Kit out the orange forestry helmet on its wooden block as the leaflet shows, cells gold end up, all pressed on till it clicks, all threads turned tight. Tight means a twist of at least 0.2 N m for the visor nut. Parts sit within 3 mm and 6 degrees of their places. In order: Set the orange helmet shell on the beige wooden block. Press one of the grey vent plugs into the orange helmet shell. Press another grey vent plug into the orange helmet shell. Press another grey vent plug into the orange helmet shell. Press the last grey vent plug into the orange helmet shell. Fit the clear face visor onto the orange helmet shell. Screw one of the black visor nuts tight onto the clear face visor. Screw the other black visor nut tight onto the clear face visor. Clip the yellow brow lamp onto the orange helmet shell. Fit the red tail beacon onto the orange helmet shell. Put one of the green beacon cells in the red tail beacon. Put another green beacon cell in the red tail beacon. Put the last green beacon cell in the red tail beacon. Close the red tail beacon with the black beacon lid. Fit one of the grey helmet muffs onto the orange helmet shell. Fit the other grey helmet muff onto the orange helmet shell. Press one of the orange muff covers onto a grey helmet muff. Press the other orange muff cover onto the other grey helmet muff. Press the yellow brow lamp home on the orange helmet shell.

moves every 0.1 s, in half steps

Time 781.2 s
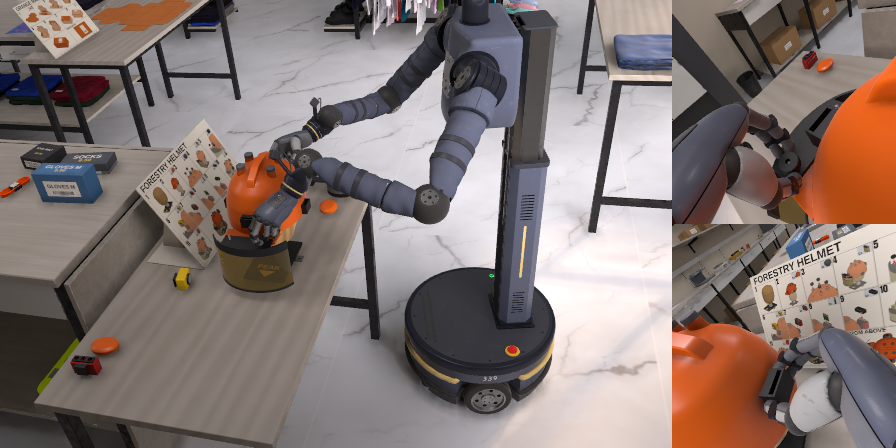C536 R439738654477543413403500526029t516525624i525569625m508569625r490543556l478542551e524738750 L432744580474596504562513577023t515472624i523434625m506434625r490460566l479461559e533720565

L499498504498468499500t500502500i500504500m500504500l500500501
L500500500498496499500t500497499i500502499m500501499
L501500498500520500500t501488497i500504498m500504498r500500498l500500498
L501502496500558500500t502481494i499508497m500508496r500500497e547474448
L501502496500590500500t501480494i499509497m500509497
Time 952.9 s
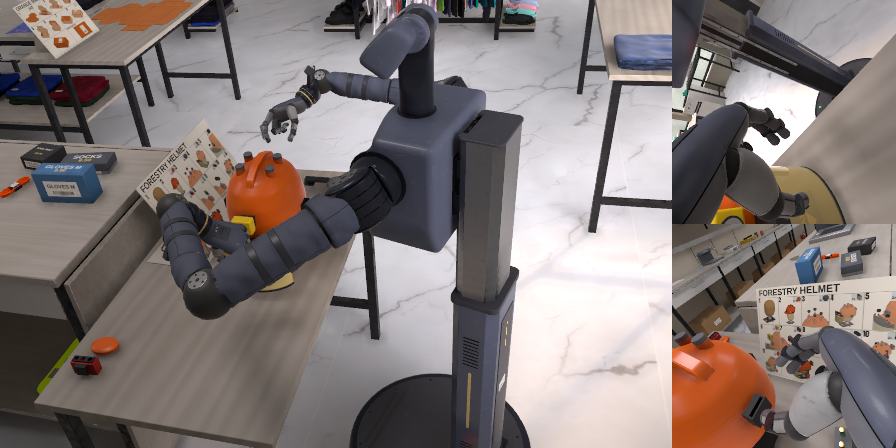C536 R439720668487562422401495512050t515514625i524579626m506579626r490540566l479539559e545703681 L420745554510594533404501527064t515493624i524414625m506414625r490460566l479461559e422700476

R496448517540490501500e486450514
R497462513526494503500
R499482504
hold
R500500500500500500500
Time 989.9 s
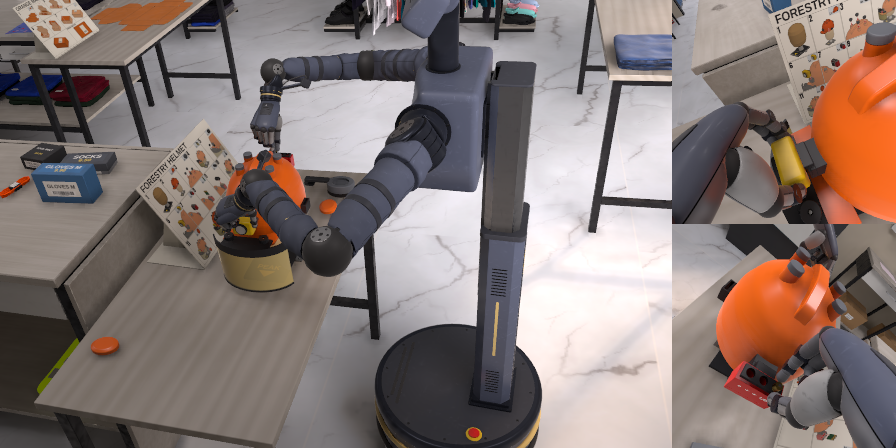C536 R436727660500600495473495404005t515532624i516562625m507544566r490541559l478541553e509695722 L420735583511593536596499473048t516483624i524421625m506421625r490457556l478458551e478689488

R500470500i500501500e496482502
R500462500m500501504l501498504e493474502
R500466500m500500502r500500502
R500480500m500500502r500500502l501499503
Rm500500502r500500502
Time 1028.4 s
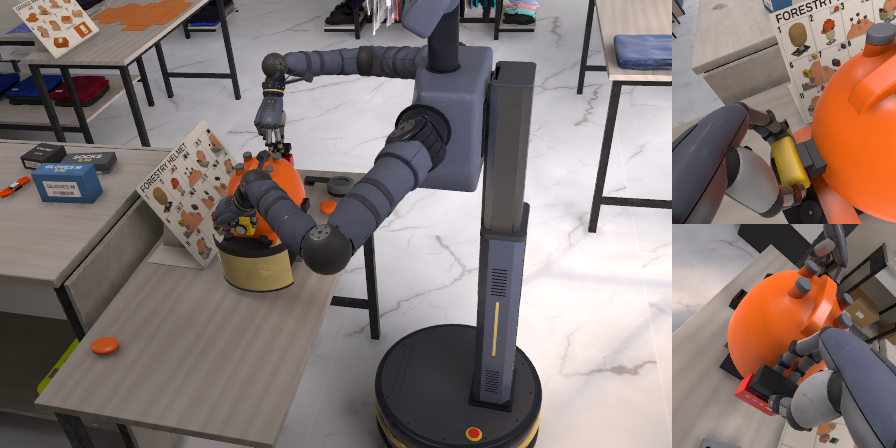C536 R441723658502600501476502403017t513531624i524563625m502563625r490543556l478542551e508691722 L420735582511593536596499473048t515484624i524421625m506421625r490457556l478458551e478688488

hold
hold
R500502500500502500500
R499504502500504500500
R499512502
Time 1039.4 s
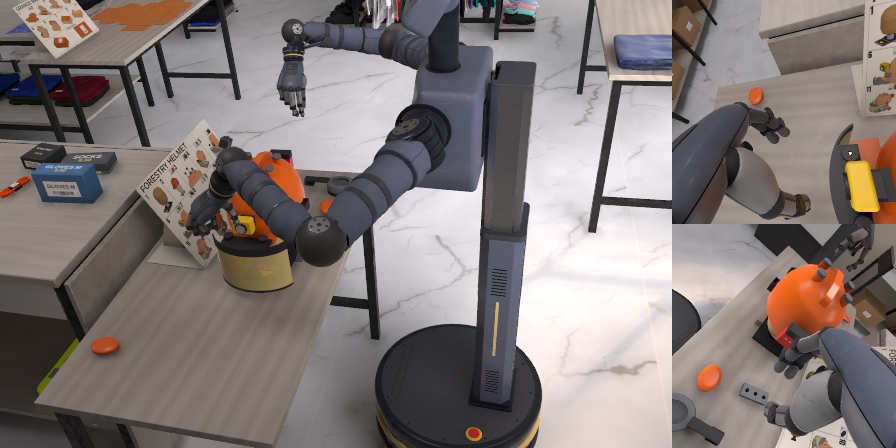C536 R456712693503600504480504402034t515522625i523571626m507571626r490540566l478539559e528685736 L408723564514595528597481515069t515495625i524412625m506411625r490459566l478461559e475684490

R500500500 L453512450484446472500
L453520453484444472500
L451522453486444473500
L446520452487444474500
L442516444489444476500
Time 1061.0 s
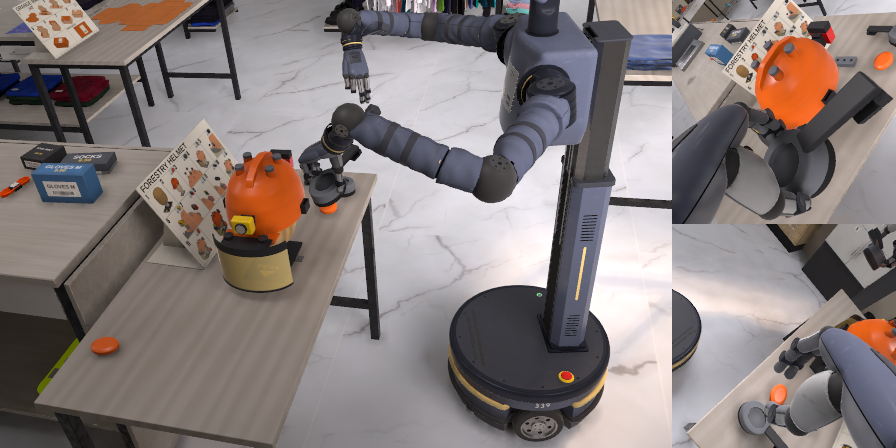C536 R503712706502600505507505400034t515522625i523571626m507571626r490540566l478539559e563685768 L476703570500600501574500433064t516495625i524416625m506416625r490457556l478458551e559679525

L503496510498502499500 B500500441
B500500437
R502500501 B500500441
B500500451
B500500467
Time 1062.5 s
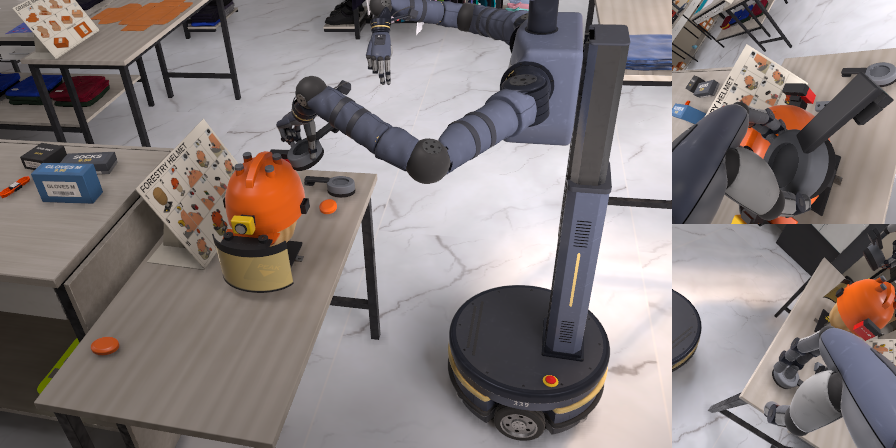C536 R523712737503600504482504402034t515522625i523571626m507571626r490540566l478539559e594685780 L462702612500600500555500416064t516495625i524416625m507416625r490457556l478458551e532679545

L528538512512472492500
L537554514519458492500
L540558511528448494500
L539558508534446496500
L533554506537446499500
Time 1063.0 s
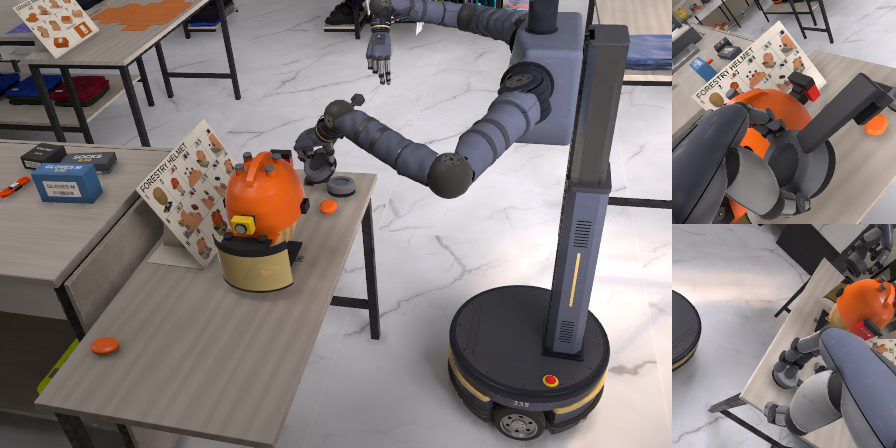C536 R523712737503600504482504402034t515522625i523571626m507571626r490540566l478539559e594685780 L471716616502598521583511445064t515495625i524416625m507416625r490457556l478458551e544683534

L530552504541448500500
L527552501543450501500
L523548500541454500500e543514475
L521546499540456501500e535528485
L518546497540458501500e529536492
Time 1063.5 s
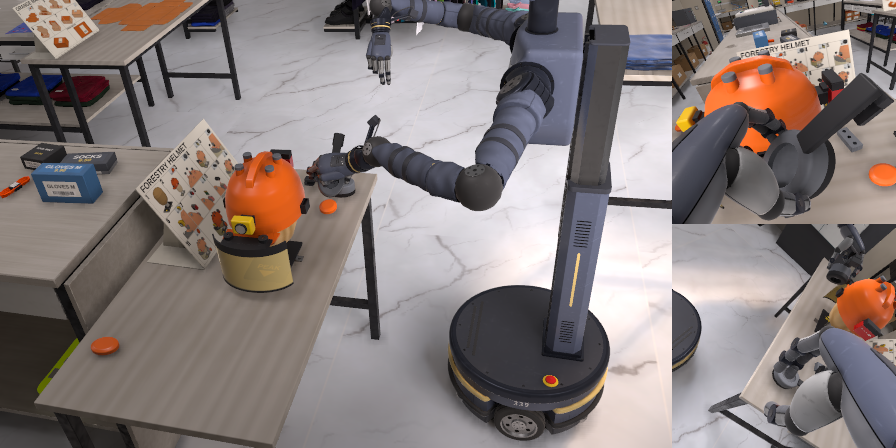C536 R523712737504600504482504402034t515522625i523571626m507571626r490540566l478539559e594685780 L477729618484583553597523494064t515495625i524416625m507416625r490457556l478458551e557687526

L517544498538460500500
L517546498538458500500
L515550494540454501500
L513556493542450502500
L509558489539446503500
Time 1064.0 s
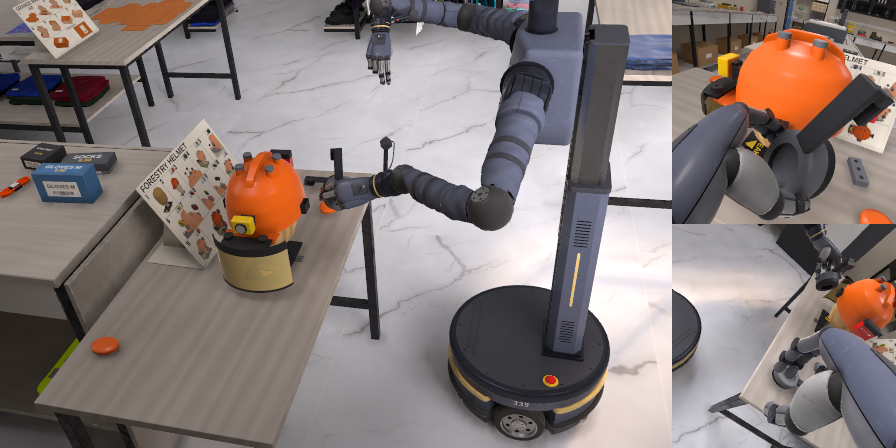C536 R523712737503600504482504402034t515522625i523571626m507571626r490540566l478539559e594685780 L480742617458560568590517541064t515495625i524416625m507416625r490457556l478458551e563702527

L506558487536444503500
L501560486532442502500e539622557
L494562485527440504500e556640583
L487564482523438506500e571648613
L472562483517438508500e565638644
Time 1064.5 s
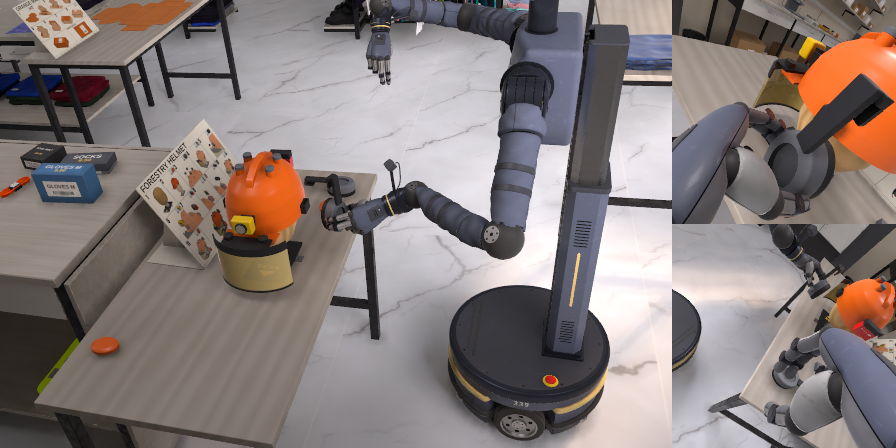C536 R523712737503600504482504402034t515522625i523571626m507571626r490540566l478539559e594685780 L478757612423539550555501584064t515495625i524416625m507416625r490457556l478458551e576736546

L445552495511442512500e535614671
L430534508508452512500e491572656
L431512519505474507500
L445496518
L471494508
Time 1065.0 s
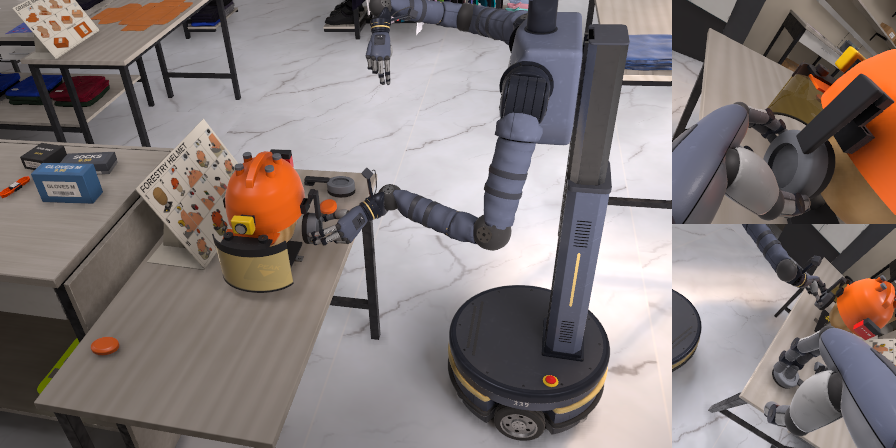C536 R523712737504600504482504402034t515522625i523571626m507571626r490540566l478539559e594685780 L462764612408530523524498597064t515495625i524416625m507416625r490457556l478458551e575752576

hold
hold
hold
hold
L491498505
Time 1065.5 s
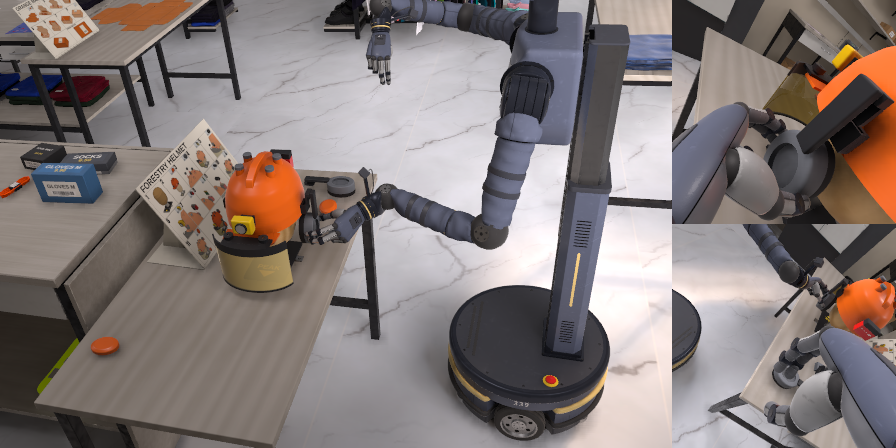C536 R523712737503600504482504402034t515522625i523571626m507571626r490540566l478539559e594685780 L461764612408531524524498597064t515495625i524416625m507416625r490457556l478458551e574752577

L484498508502500501500
L488502506
L496508502
L500514500
L500518500
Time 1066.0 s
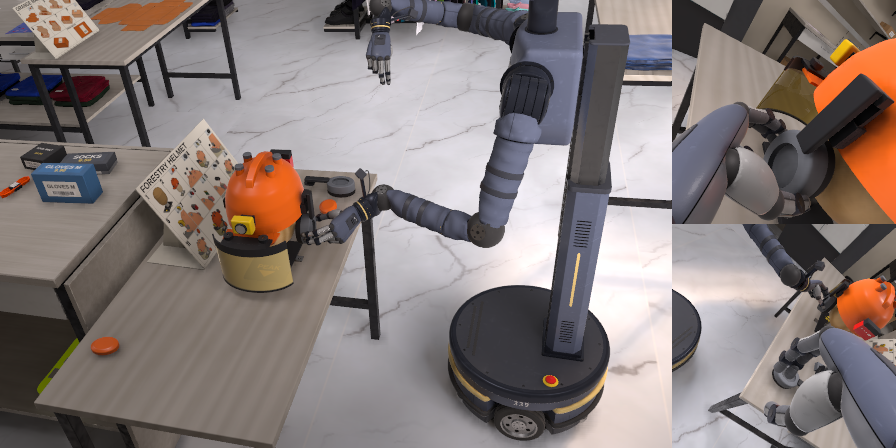C536 R523712737503600504482504402034t515522625i523571626m507571626r490540566l478539559e594685780 L459766614408530524524497597064t515495625i524416625m507416625r490457556l478458551e572752579

hold
L502502501
hold
hold
hold
hold
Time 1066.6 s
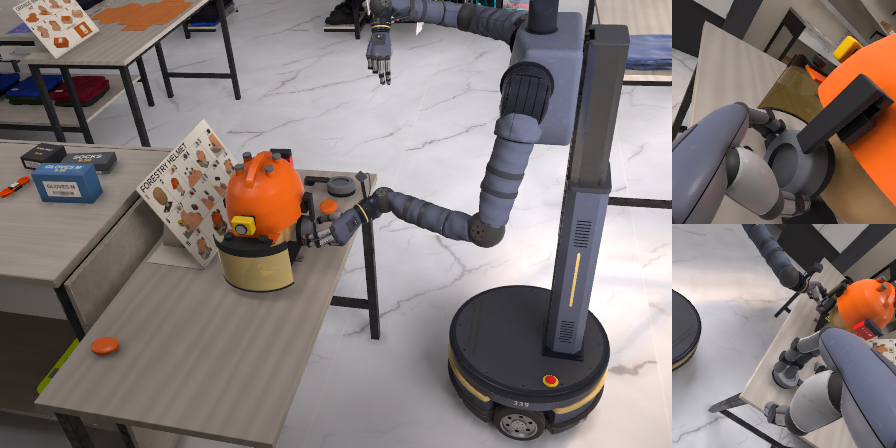C536 R523712737503600504482504402034t515522625i523571626m507571626r490540566l478539559e594685780 L459767614408530524524497597064t515495625i524416625m507416625r490457556l478458551e572752579

L500508500
L500514500
L500518500
L500516500t503464494i499519498m499519496
L500510500t501487500i500506500m500507499
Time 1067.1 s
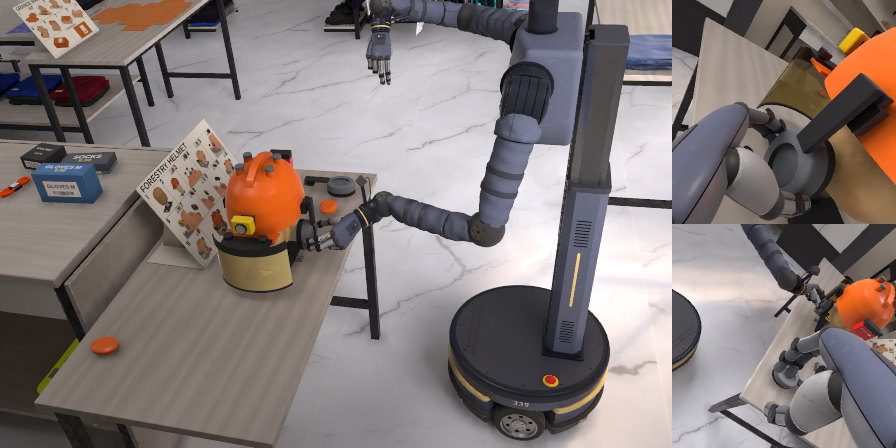C536 R523712737503600504482504402034t515522625i523571626m507571626r490540566l478539559e594685780 L459771614408530524524497597064t515495625i524416625m506416625r490457556l478458551e573752580

Lt500501500i500499500m500499500
Lt499502500i499498500m500498500
Lt499502500i500497500m500496500
Lt499503500i500496500m500496500
Lt500509500i500488500m500488500r500502503l501502503
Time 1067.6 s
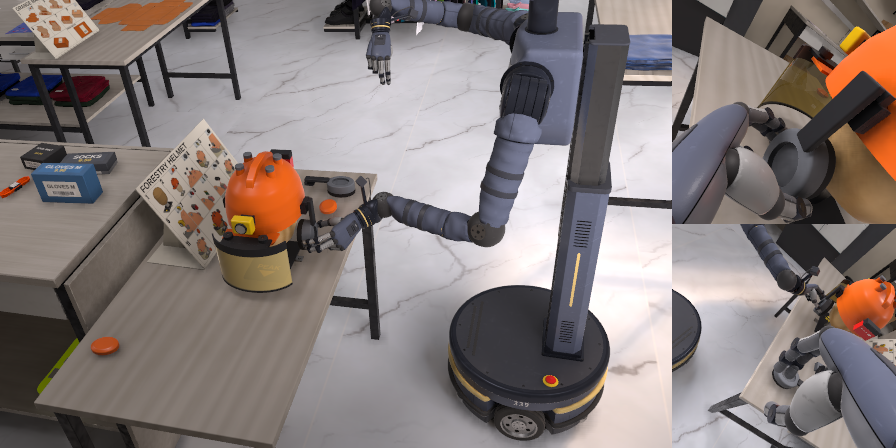C536 R523712737503600504482504402034t515522625i523571626m507571626r490540566l478539559e594685780 L459771614408530524524497597075t515500625i524411626m507411625r490457556l478458551e573752580

Lt500506500r501503504l500501503
Lr500502507l500501504
Ll500501502
L503500500t500499500r500500504l501502504
L517500495
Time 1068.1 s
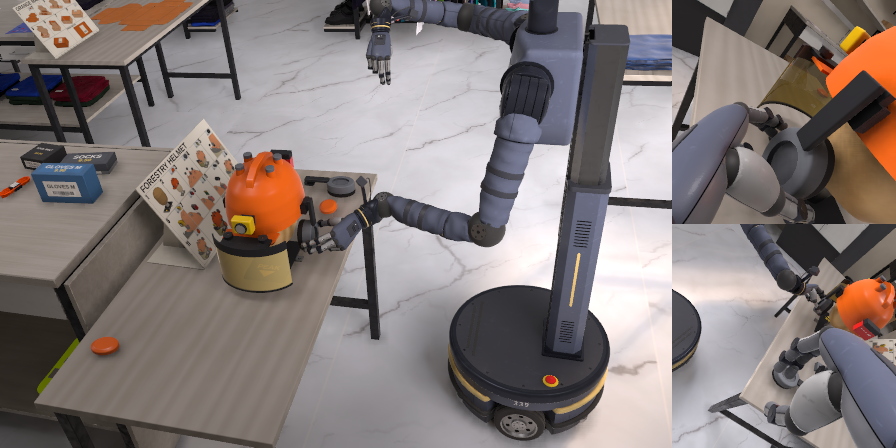C536 R523712737503600504482504402034t515522625i523571626m507571626r490540566l478539559e594685780 L459771614408530524524497597088t515505625i524402626m507402625r490460564l478461557e573752580

L529500492r500500502l501501503e537508499
L536500490e542510498
L535498492
L521498493
hold
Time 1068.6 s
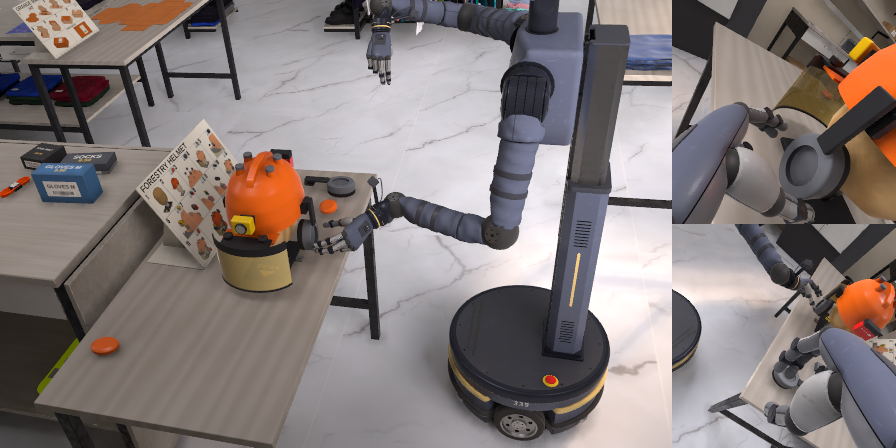C536 R523712737503600504482504402034t515522625i523571626m507571626r490540566l478539559e594685780 L467771612408530524524497597088t515504625i524402626m507401625r490460566l479461559e581754578

hold
hold
R500480500500514500500 L521498496491512498500
R501460498499530502500 L542494495481526495500
R504448498500546503500 L553488501470538496500
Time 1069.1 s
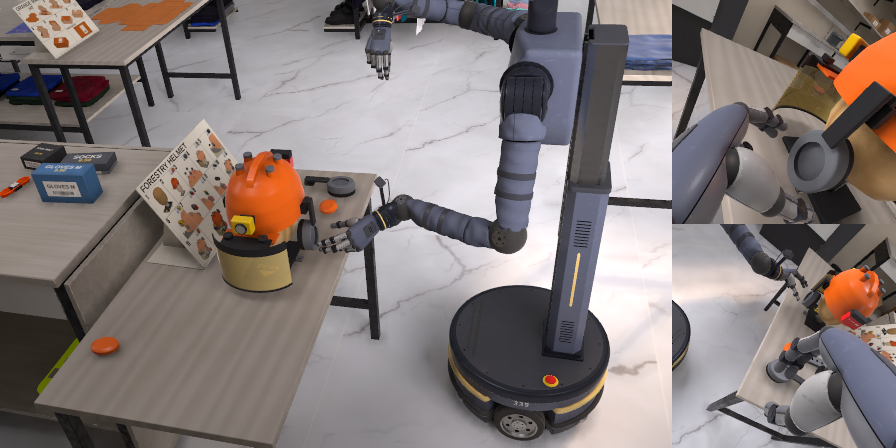C536 R523707737503600503467504406034t515522625i523571626m507571626r490540566l478539559e596684781 L472771611412535532536506593088t515504625i524402626m507401625r490460566l479461559e585753572

R504444498500556503500 L551484513463546498500
R500446500498550503500 L544484522457548499500e503456410
R499456502498536503500 L533482529456548498500
R497476500499520502500 L528482532457548493500
R500492500 L527480537459550490500
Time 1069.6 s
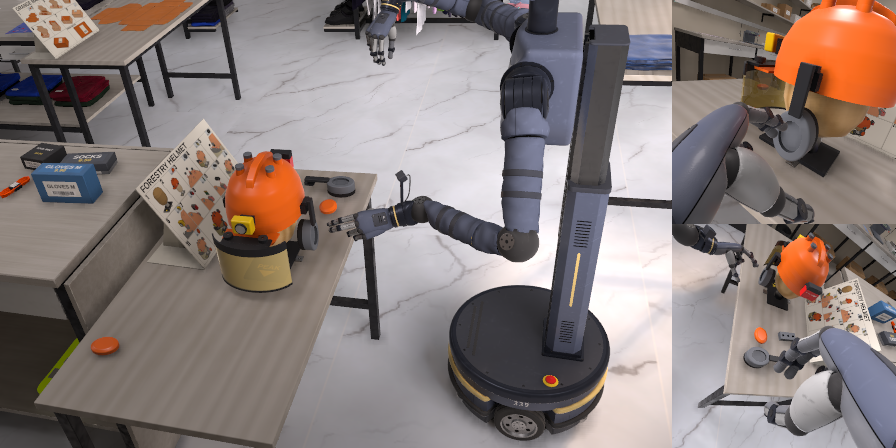C536 R523696737502600501437502422034t515522625i523571626m507571626r490540566l478539559e601679784 L484767619433555550573536559088t515504625i524402626m507401625r490460566l479461559e585741550

L525474543462552487500e443432437
R500500500 L523474549464550487500e433430446
L521476547471542492500
L518480542478532495500
L508486525488520498500
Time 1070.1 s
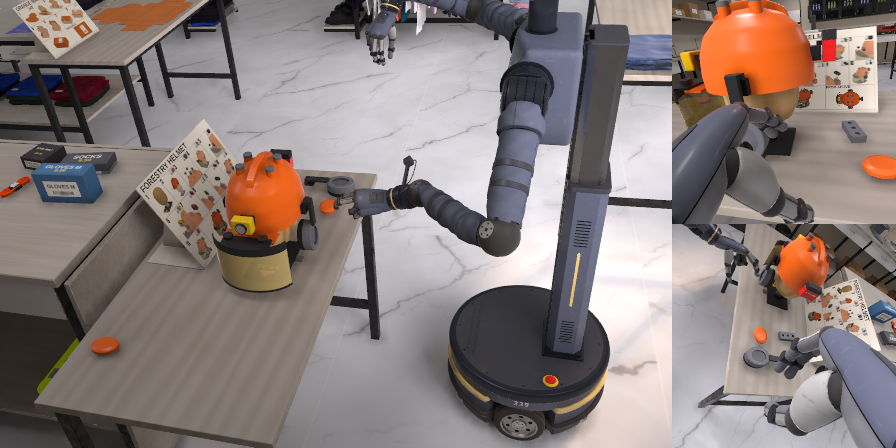C536 R523696737502600501437502422034t515522625i523571626m507571626r490540566l478539559e601679784 L491761631457573553590540517088t515504625i524402626m507401625r490460566l479461559e571727539

L502494507
hold
L500500500
hold
hold
B500500503
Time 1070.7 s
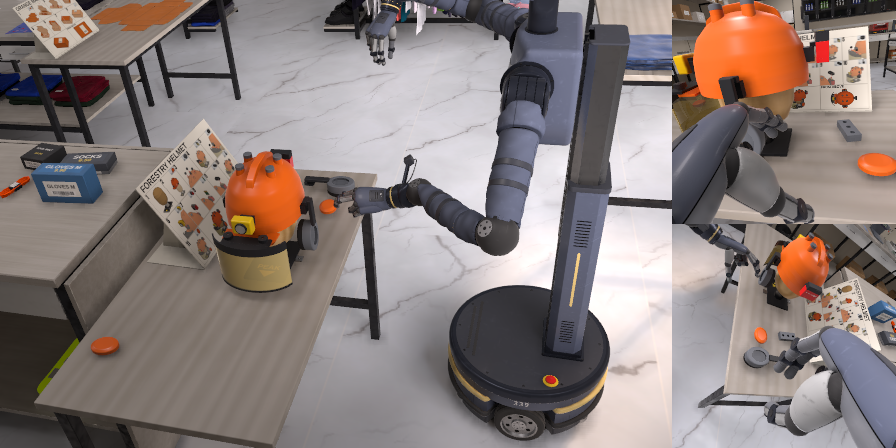C536 R523696737502600501437502422034t515522625i523571626m507571626r490540566l478539559e601679784 L491761631458574553590540515088t515504625i524402626m507401625r490460566l479461559e570726538

B500500512
B500500525
L500500497 B500500539
R498500496 B500500550
B500500560
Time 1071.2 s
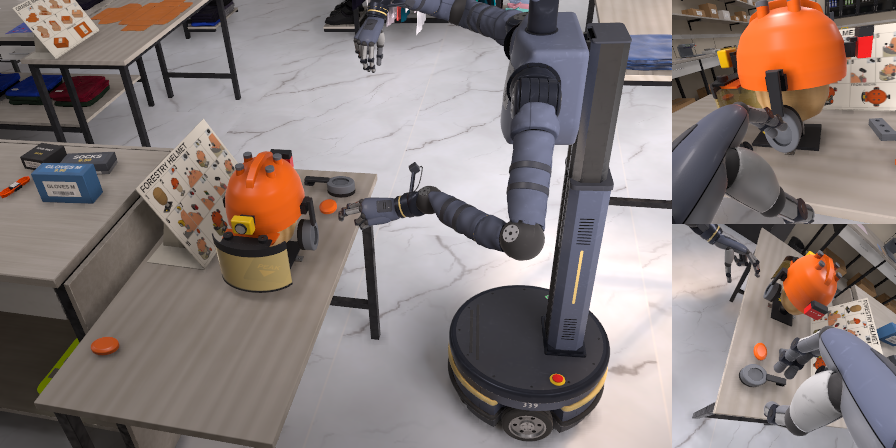C536 R512696722502600501448502415034t515522625i523571626m507571626r490540566l478539559e587679780 L494761613452574547587540527088t515504625i524402626m507401625r490460566l479461559e582726532

R500500497 L500500497 B500500567
B500500572
R500498497 L501500498500498500500 B500500574
B500500575
B500500573
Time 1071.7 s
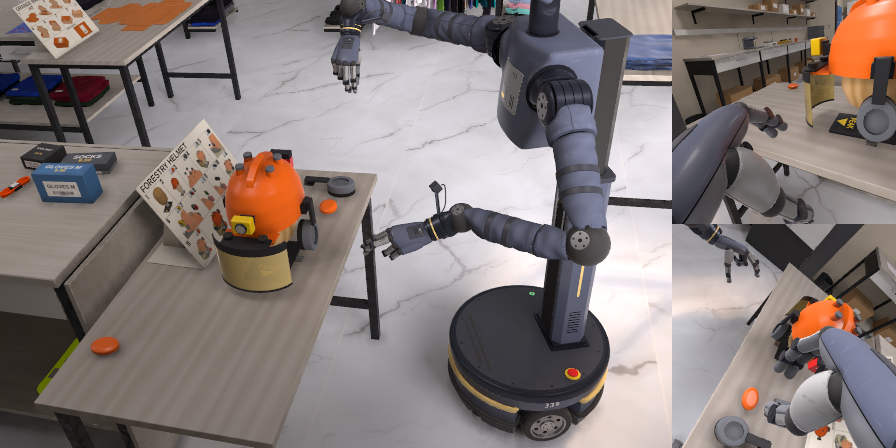C536 R496696687502600502473502404034t515522625i523571626m507571626r490540566l478539559e552679763 L508761577440574532576540550088t515504625i524402626m507401625r490460566l479461559e614726524

R502500501 B500500568
B500500561
B500500553
R500500503 B500500542
B500500529
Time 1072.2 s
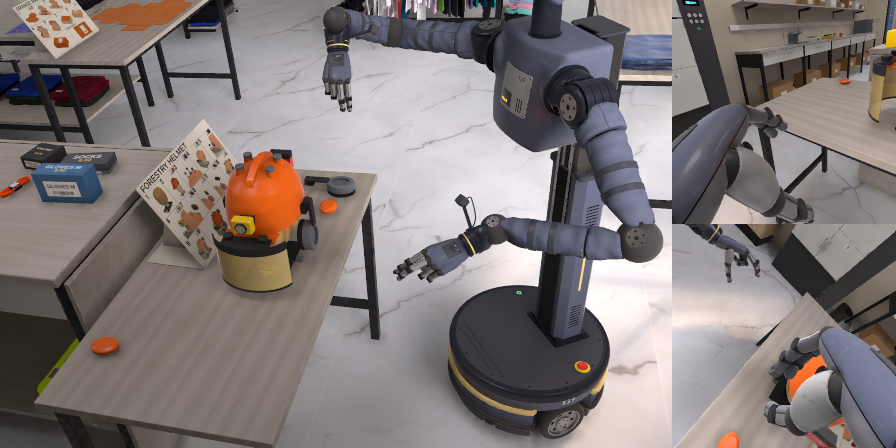C536 R490696659501600502493502400034t515522625i523571626m507571626r490540566l478539559e529679744 L525761555435573519565540565088t515504625i524402626m507401625r490460566l479461559e641726524

B500500516
R501500506 L496498505500502500500 B502500505
B507500500
L499500502 B516500499
B526500499
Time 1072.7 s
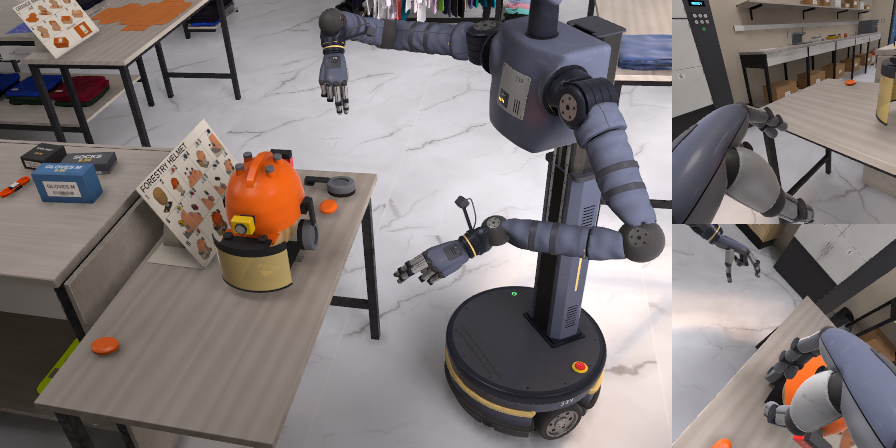C536 R487695656501600502495502400034t515522625i523571626m507571626r490540566l478539559e523679741 L522761552435573519564541565088t515504625i524402626m507401625r490460566l479461559e642726523

B535500499
B543500500
B550500500
B556500500
B561500500
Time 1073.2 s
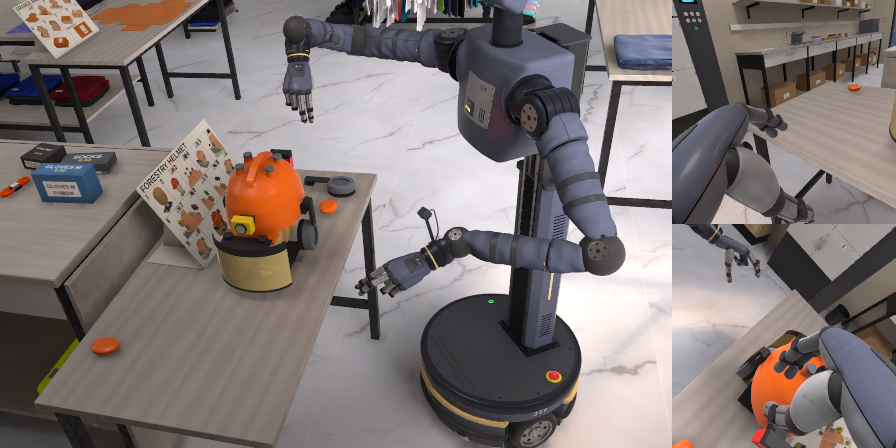C536 R461696648501600502495502400034t515522625i523571626m507571626r490540566l478539559e500679733 L497761543435573519564540565088t515504625i524402626m507401625r490460566l479461559e618726515

B565500500
B568500500
B569500500
B569500500
B568500500
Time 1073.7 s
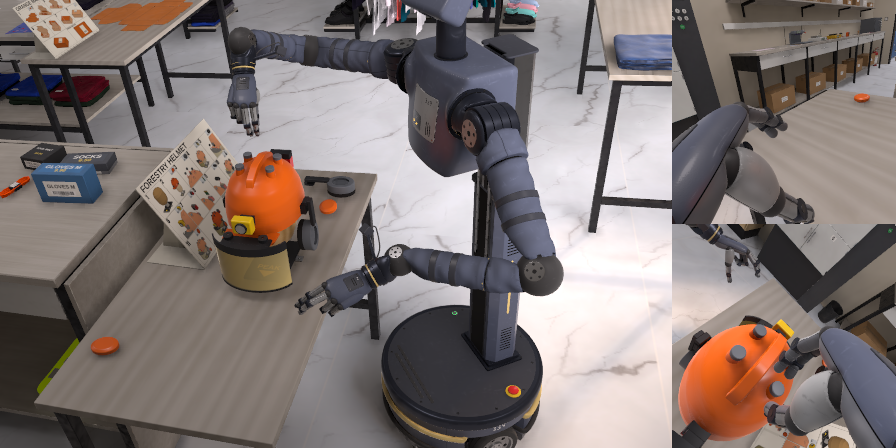C536 R426696635501600502495502400034t515522625i523571626m507571626r490540566l478539559e465679721 L461761531435573519564540565088t515504625i524402626m507401625r490460566l479461559e584726503

B565500500
B561500500
B556500500
B550500500
B543500500
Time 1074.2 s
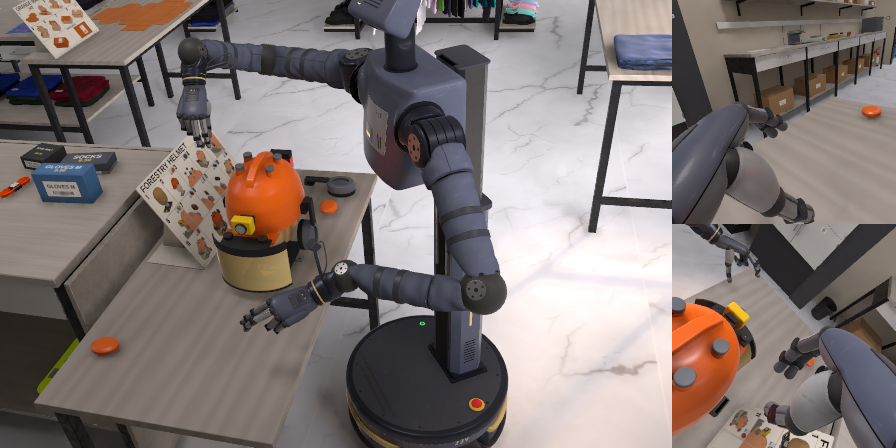C536 R396696625501600502495502400034t515522625i523571626m507571626r490540566l478539559e435679710 L432761521435574519564540565088t515504625i524402626m507401625r490460566l479461559e553726493

B535500501
B526500501
B517500500
hold
B502500491
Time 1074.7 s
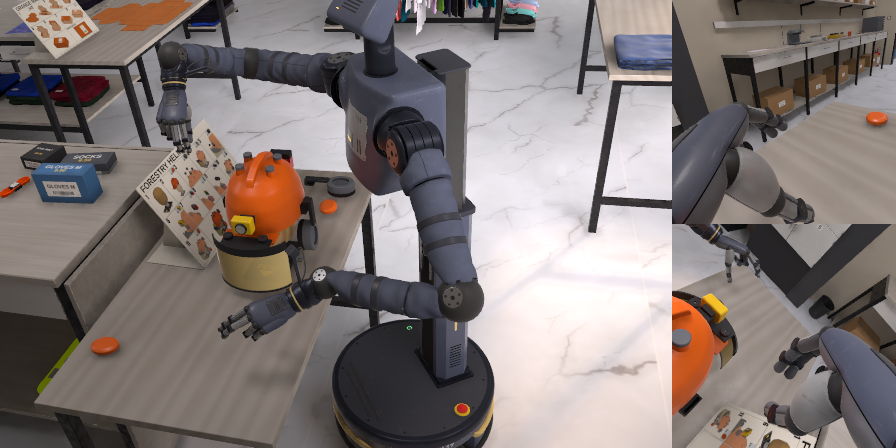C536 R386696622501600502495502400034t515522625i523571626m507571626r490540566l478539559e423679706 L422761518435574519564540565088t515504625i524402626m507401625r490460566l479461559e541726489

B500500476
L500500503 B500500461
R496502505 B499500459
L498500503 B500500469
hold
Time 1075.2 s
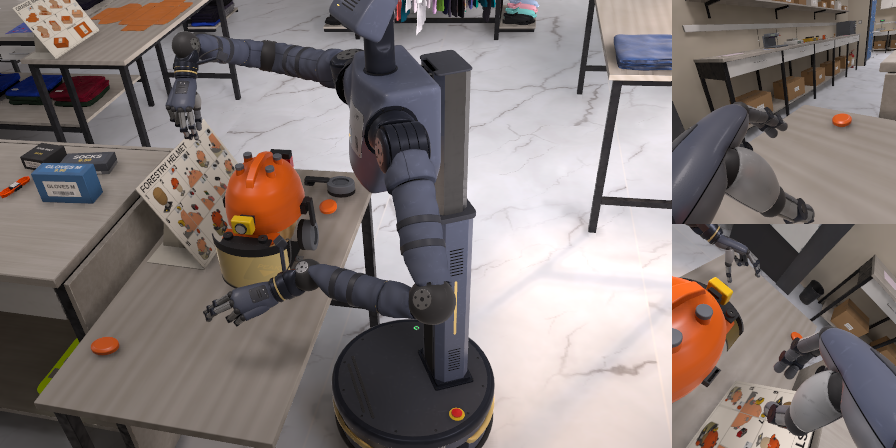C536 R389696639501600502483502401034t515522625i523571626m507571626r490540566l478539559e435679718 L412761532438574526572540557088t515504625i524402626m507401625r490460566l479461559e527726488

R502498494 L502500494
hold
hold
hold
hold
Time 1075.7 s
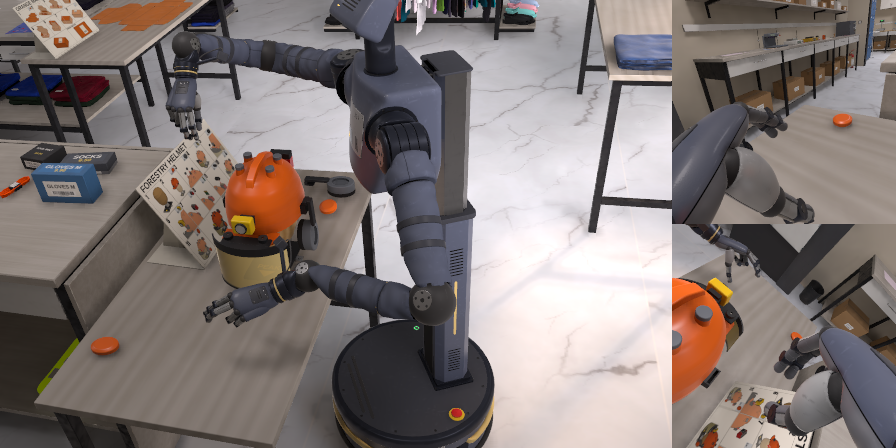C536 R389696638501600502483502401034t515522625i523571626m507571626r490540566l478539559e435679718 L412761531437573526571540557088t515504625i524402626m507401625r490460566l479461559e527726488

hold
hold
L500500500
hold
R503506505500504500500t500495500i500505500m500505500
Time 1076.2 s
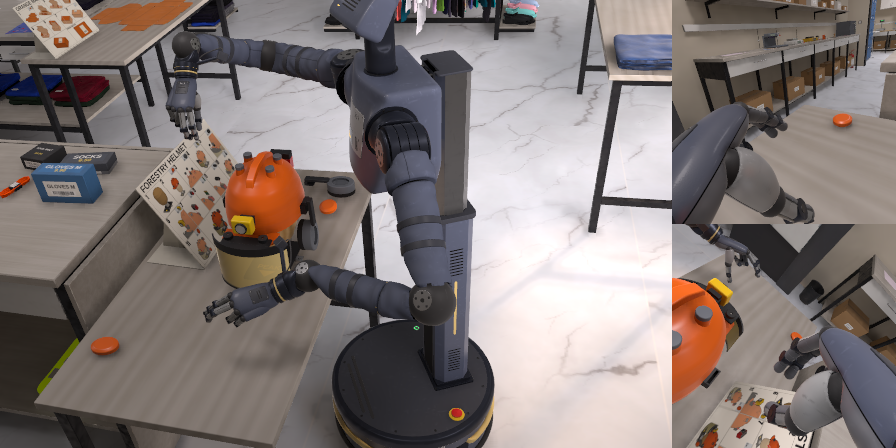C536 R389696638501600502483502401034t515522625i523571626m507571626r490540566l478539559e435679718 L412761531437573526571540557088t515504625i524402626m507401625r490460566l479461559e527726488

R513522518500512503500t500487500i500514500m500513500 L500500500
R525542533499524504500t500479500i500521500m500521500
R537562550496542505500t500476500i500523500m500524500
R544572561493556505500i500516499
R544572561493562502500
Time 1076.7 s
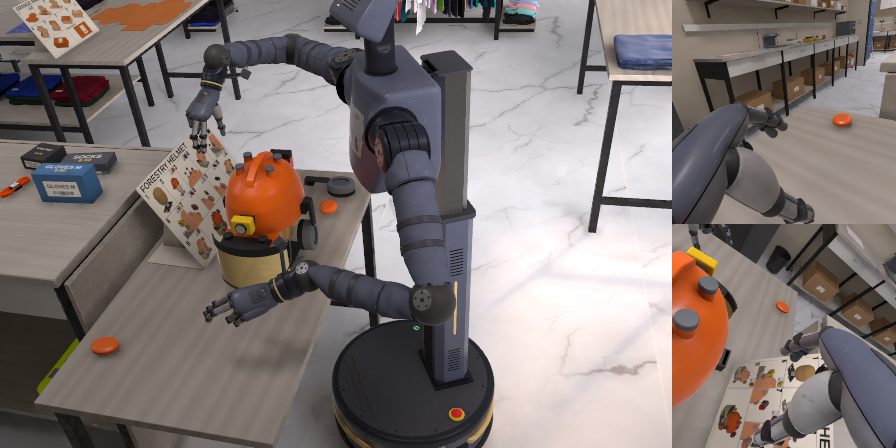C536 R397711650498600499449498414090t515494625i523599626m507600626r490540566l478539559e452681732 L412761531437573526571540557088t515504625i524402626m507401625r490460566l479461559e527726488

R539566554495562496500
R534562547496562492500
R532560543499562489500
R532556543504562485500
R530554542508562483500
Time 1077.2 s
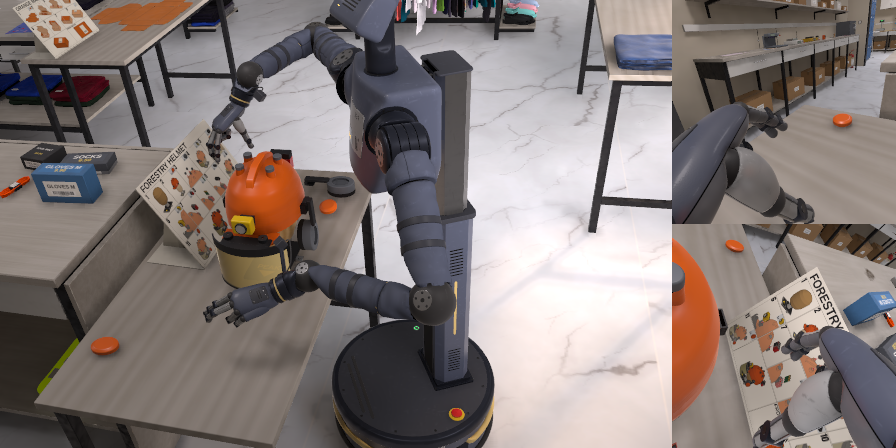C536 R407727663506600499410505457092t515493625i523600625m507601626r490540566l478539559e470677741 L412761530437573526571540557088t515504625i524402626m507401625r490460566l479461559e527726488

R529554541512560482500
R528554538516558477500
R527550537519556477500
R527550537523554475500
R530550537526552474500
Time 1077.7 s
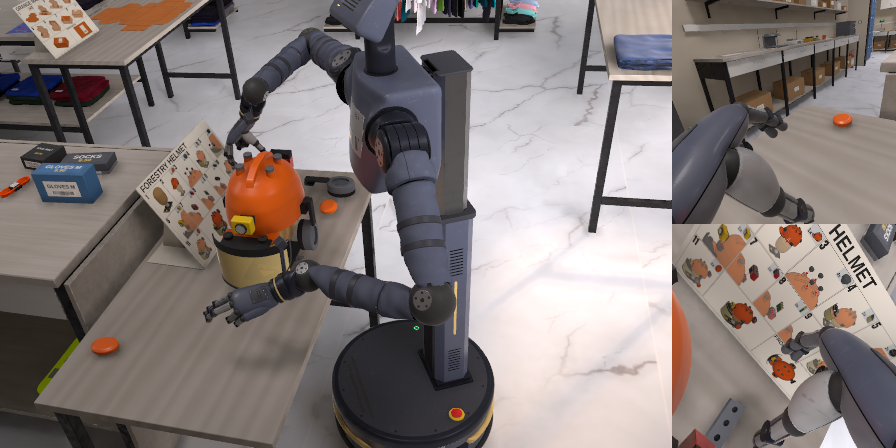C536 R416741674528596506404528511092t515494625i523600625m507601626r490540566l478539559e467680740 L412761530437573526571540557088t515504625i524402626m507401625r490460566l479461559e527726488

R531548535527552473500
R532548533530552472500e453528475
R532550533531550474500
R532548533533548475500
R538548533534548473500
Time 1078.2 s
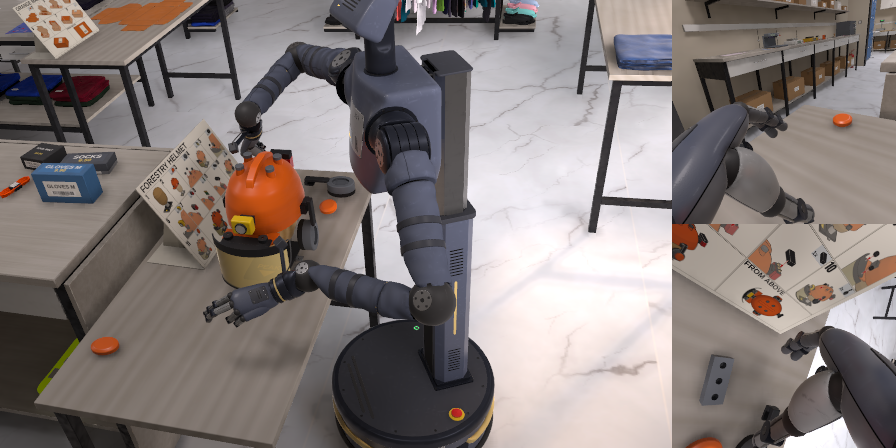C536 R426754683554584511430537561092t515494625i523600625m507601626r490540566l478539559e456688734 L412761530437573526571540557088t515504625i524402626m507401625r490460566l479461559e527726488

R542544534533550475500
R545542533533550478500
R551542533532550479500e481510485
R556540532532552482500e482492491
R562534534531554484500e496494499
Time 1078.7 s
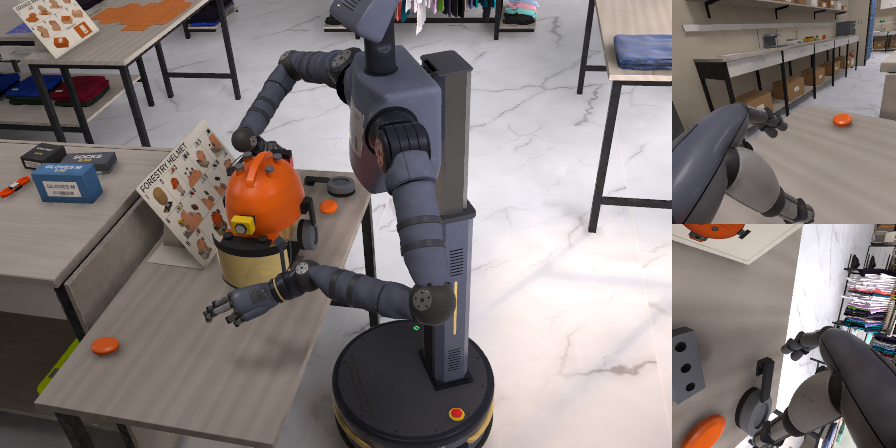C536 R440765692572569502475523594092t515494625i523600625m507601626r490540566l478539559e451693729 L412761530437573526571540557088t515504625i524402626m507401625r490460566l479461559e527726488

R572532535530554485500e506498505
R584530536527556488500e522496515
R594528536525554492500e537494524
R607528536518546494500e551486533
R605530532512534497500
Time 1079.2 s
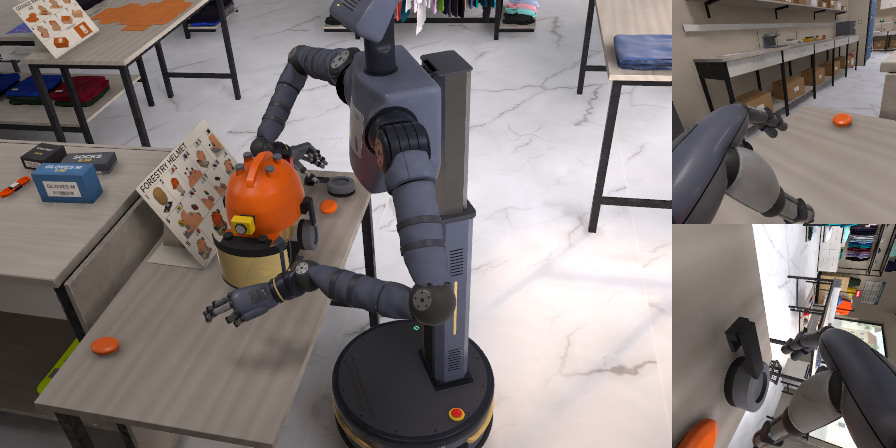C536 R463772700575564483520503598092t515494625i523600625m507601626r490540566l478539559e458691734 L412761531437573526571540557088t515504625i524402626m507401625r490460566l479461559e527726488

R579530520506518499500
R547526509
R519516502
hold
hold
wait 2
